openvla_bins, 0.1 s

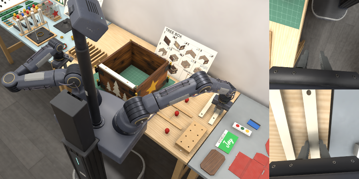R 539 144 1581, -1 64 76, 80 46 -38, 26. L -461 -115 1593, -1 64 76, -49 67 -57, 30. Base. Camera 1313, 1 -64 -77

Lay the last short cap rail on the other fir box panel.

128 121 119 128 128 128 0 128 128 128 128 128 128 69 128 128 128
